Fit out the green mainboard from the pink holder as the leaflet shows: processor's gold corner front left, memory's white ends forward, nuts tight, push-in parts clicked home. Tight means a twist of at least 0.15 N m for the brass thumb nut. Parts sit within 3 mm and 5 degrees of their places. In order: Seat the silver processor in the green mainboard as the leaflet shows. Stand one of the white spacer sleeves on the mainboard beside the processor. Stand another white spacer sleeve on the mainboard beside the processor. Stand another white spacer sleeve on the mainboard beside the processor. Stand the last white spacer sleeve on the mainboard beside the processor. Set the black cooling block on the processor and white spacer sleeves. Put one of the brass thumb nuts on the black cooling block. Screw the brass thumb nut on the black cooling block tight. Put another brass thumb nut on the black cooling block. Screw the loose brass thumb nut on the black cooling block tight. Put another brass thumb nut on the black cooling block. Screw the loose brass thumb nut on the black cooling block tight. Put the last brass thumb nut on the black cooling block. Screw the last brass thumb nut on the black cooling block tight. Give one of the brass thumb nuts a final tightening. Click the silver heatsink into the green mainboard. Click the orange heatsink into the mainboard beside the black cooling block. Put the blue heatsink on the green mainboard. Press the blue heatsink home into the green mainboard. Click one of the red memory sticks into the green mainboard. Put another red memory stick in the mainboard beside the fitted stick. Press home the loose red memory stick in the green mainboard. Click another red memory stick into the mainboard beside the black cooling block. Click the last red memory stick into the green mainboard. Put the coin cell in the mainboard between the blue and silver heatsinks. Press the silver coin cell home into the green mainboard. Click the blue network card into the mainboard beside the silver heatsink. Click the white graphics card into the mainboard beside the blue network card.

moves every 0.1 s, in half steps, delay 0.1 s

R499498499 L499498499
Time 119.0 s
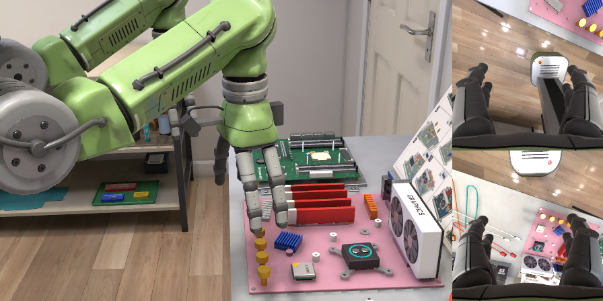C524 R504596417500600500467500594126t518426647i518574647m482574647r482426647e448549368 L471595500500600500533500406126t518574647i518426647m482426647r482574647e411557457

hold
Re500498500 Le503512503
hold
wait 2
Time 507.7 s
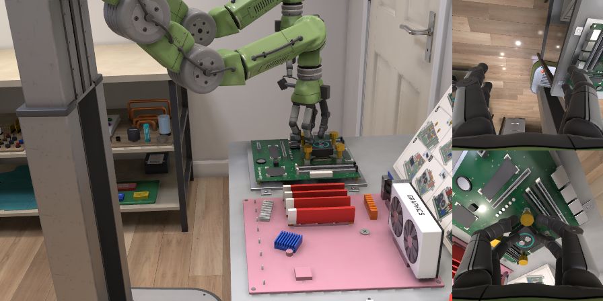C524 R548633563502600500559499581028t519478646i518522646m482522647r482478647e481576522 L544607632500600500506500400126t518574647i518426647m482426647r482574647e476571608

hold
hold
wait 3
Rt500504500i500495500m500495500r500505500
R497498500
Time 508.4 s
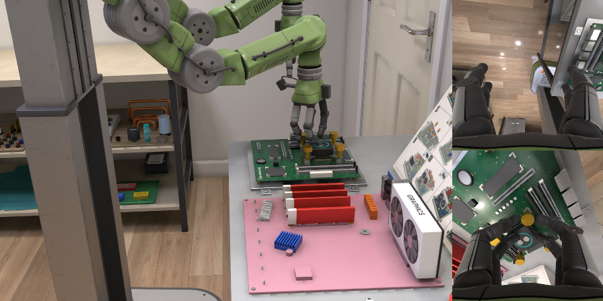C524 R548633563502600499556499583028t519478646i518522646m482522647r482478647e481575522 L544607632500600500506500400126t518574647i518426647m482426647r482574647e476571608

Rt500504500i500495500m500495500r500505500
Rt500504500i500495500m500495500r500505500
R499498499t500504500i500499500m500495500r500505500
Rt500499500m500495500r500505500
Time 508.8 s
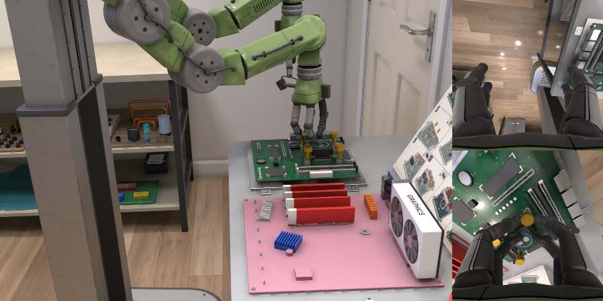C524 R548633563502600499556499583019t519483647i518518647m482515647r482485647e481575522 L544607632500600500506500400126t518574647i518426647m482426647r482574647e476571608

Rm500495500r500505500
Rm500495500r500505500
Rm500495500r500505500
Rm500495500r500505500
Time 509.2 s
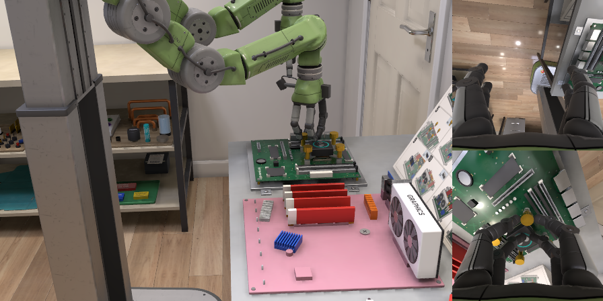C524 R548633563502600499556499583021t519481647i518518647m482509647r482491647e481575522 L544607632500600500506500400126t518574647i518426647m482426647r482574647e476571608

Rt500506498i500492497m500493497r500507497
Rt500518493i500475489m500477487r500523487
Rt500528486i500461477m500464474r500535474
Rt500530483i500458472m500462470r500538470
Rt500530483i500457472m500461470r500539470
Rr500538471
Rm500462470
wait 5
R497498497500508500500
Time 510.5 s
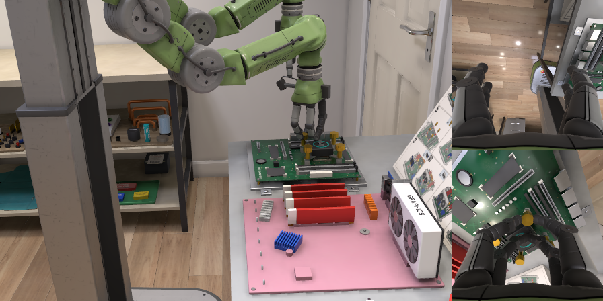C524 R548633563502600499556499583015t519485646i518515646m482504645r482495645e481575522 L544607632500600500506500400126t518574647i518426647m482426647r482574647e476571608

R496498496500524500500
R495498494501536499500
R495498494501538499500
R495498494501540499500
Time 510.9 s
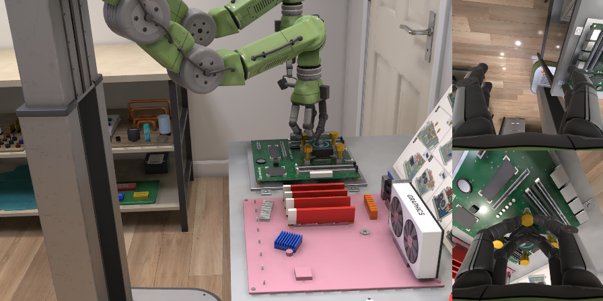C524 R547633562502600499567499574015t518485646i518515646m482504645r482495645e480576522 L544607632500600500506500400126t518574647i518426647m482426647r482574647e476571608

R496498493500540500500
R496498493501540499500
R495498494503540500500
R493498495503540500500
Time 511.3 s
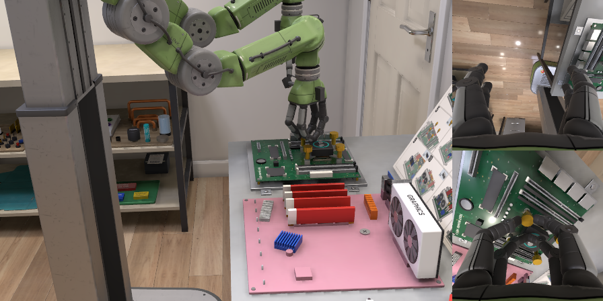C524 R546633562503600499584498554015t517485646i518515646m482504645r482495645e479577521 L544607633500600500506500400126t518574647i518426647m482426647r482574647e476571608

R493498495500540500500
R493498495500534500500
hold
hold
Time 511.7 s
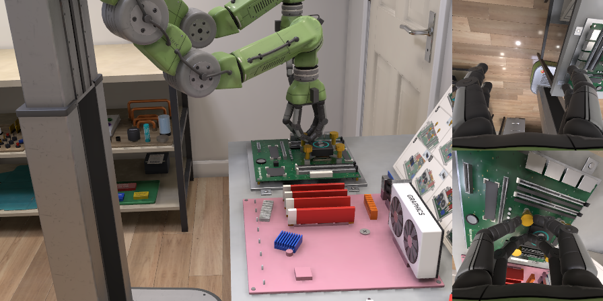C524 R545633561502600499596498529015t516485646i518515646m482504645r482495645e478577521 L544607632500600500506500400126t518574647i518426647m482426647r482574647e476571608

Ri499458472
Ri499458472
Ri498458472
Ri498458472
Ri498458472
Ri498458472
Rt501516493i499476489m500478488r500522488
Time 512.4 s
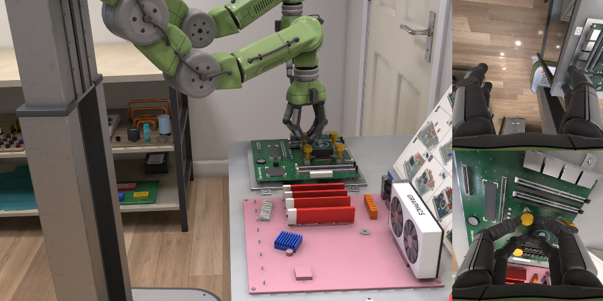C524 R545633561502600499596498528015t517485646i518515646m482504645r482495645e478577521 L544607632500600500506500400126t518574647i518426647m482426647r482574647e476571607

Rt499500500i500499500m500499500r500501500
Rt500499500i500501500m500501500r500499500
Rt500499500i500501500
Rt501499499i500501499m500501499r500499499
Rt500498499i500501499m500502499r500498499
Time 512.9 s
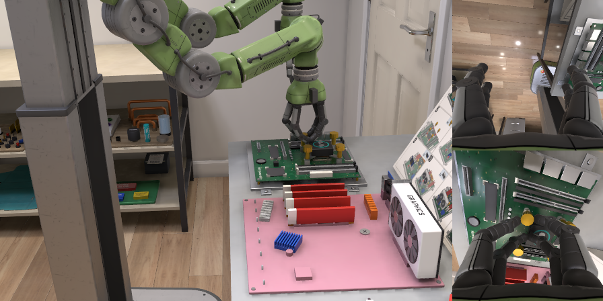C524 R545633561502600499596498528020t516482646i518518647m482507646r482493646e478577521 L544607632500600500506500400126t518574647i518426647m482426647r482574647e476571608

Rt501493500i500506500m500511500r500489500
R499498499t501493501i500506500m500513501r500487501
Rt501497501i500504500m500511501
Rt501501501i500500501m500506501r500494501
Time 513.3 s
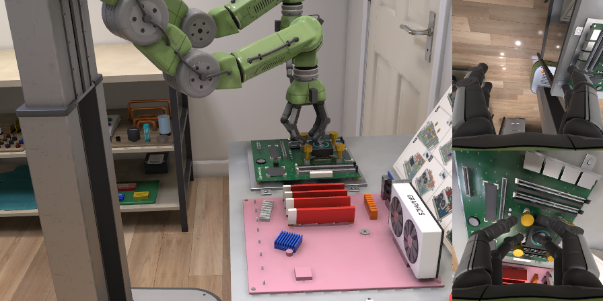C524 R545633561502600499596498528032t517475646i518524646m482519646r482481646e478577521 L544607632500600500506500400126t518574647i518426647m482426647r482574647e476571608

Rt501503500
Ri500498500m500502500
Rr500499500
Rm500501500
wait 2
R496482496t500494500i500506500m500506500r500494500
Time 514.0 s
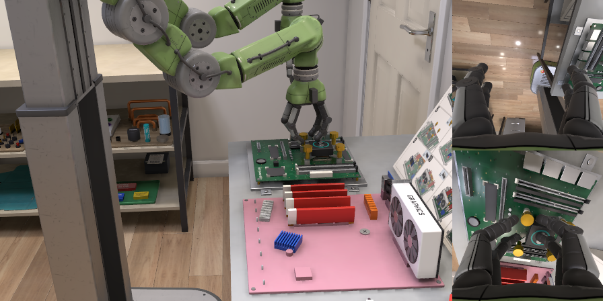C524 R545633561502600499596498528028t518478646i518522646m482522646r482478646e478577521 L544607632500600500506500400126t518574647i518426647m482426647r482574647e476571608

R492466488500498500500t500488500i500512500m500512500r500488500
R480462467503490500500t500484500i500516500m500516500r500484500
R469470442504478502500t500485500i500516500m500516500r500484500
R459484426506470503500
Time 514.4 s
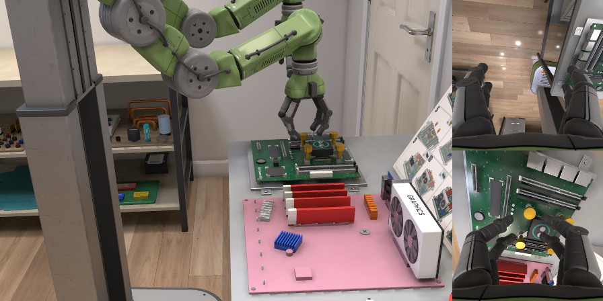C524 R544628558503600500595498531050t518467646i518532647m482532647r482468646e477578519 L544607632500600500506500400126t518574647i518426647m482426647r482574647e476571608

R457494420507464505500
R458502422507462507500
R461506425507462507500
R465506429504462507500
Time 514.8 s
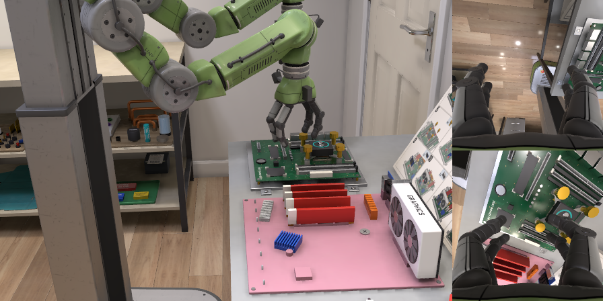C524 R535626543500600506585497552069t518458646i518542646m482543647r482458646e467581510 L544607632500600500506500400126t518574647i518426647m482426647r482574647e476571608

R465506432504462507500
R465506432504460507500
R465506432505462509500
R466506431504462510500
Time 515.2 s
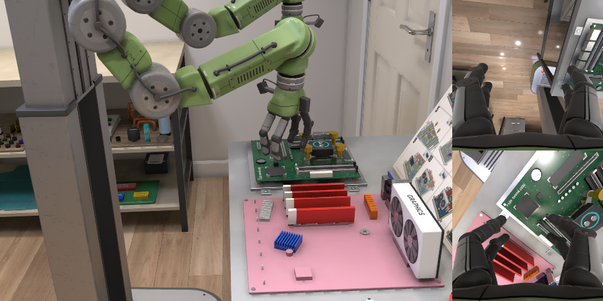C524 R528627529493599509568498573069t518457646i518543646m482543647r482458646e460581504 L544607632500600500506500400126t518574647i518426647m482426647r482574647e476571608

R468506432502462509500
R466506431502462509500
R465506426502462509500
R464512422501462510500
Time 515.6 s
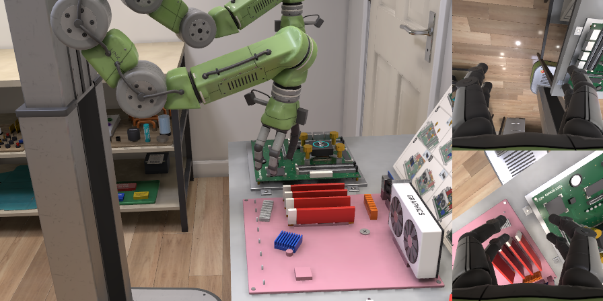C524 R521628515485598509546499589069t518457646i518543646m482543647r482458646e455579501 L544607632500600500506500400126t518574647i518426647m482426647r482574647e476571608

R464520422500464508500
R469532436500472508500
R477540454498480507500e493500498
R490536474e499504499
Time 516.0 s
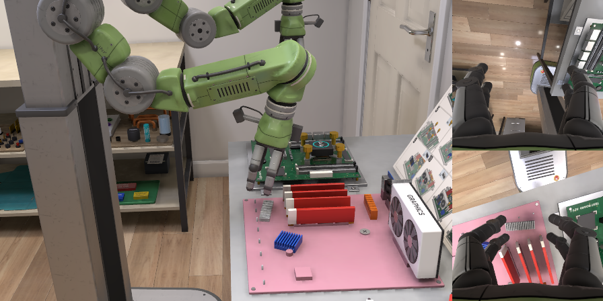C524 R513633499476597506521499598069t518457646i518543646m482543647r482458646e451577500 L544607632500600500506500400126t518574647i518426647m482426647r482574647e476571608

R496526490e500504500
R499514499
hold
hold
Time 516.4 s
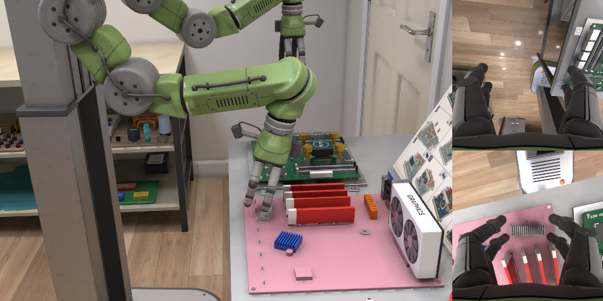C524 R512638497475597505519500598069t518457646i518543646m482543647r482458646e451578500 L544607632500600500506500400126t518574647i518426647m482426647r482574647e476571608

hold
hold
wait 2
R499512499501498501500
R499524499501498504500
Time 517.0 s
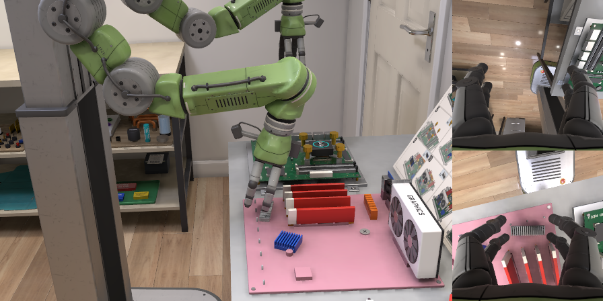C524 R513639497475597505518500598069t518457646i518543646m482543647r482458646e451578500 L544607632500600500506500400126t518574647i518426647m482426647r482574647e476571608

R499526499
R499520499
hold
hold
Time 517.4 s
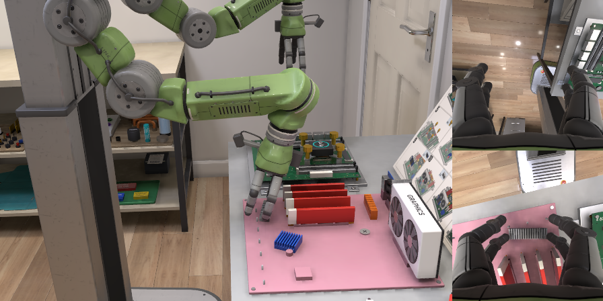C524 R512643497473596505518500598069t518457646i518543646m482543646r482458646e453579500 L544607632500600500506500400126t518574647i518426647m482426647r482574647e476571608

hold
hold
Rt500503500i500497500m500497500r500503500
Rt500509500i500491500m500492500r500509500
Rt500512500i500488500m500488500r500512500
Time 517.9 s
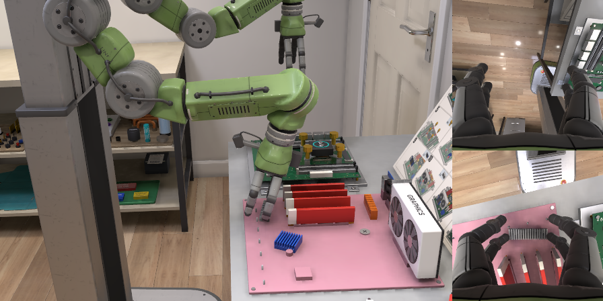C524 R512643497473596505518500598069t518458646i518542646m482542647r482458646e452579500 L544607632500600500506500400126t518574647i518426647m482426647r482574647e476571608

Rt500504500i500494500m500493500r500506500
R497502500t500513497i500480495m500478495r500522495
Rt500523492i500466488m500461487r500539487
Rt500529489i500460482m500451480r500548480
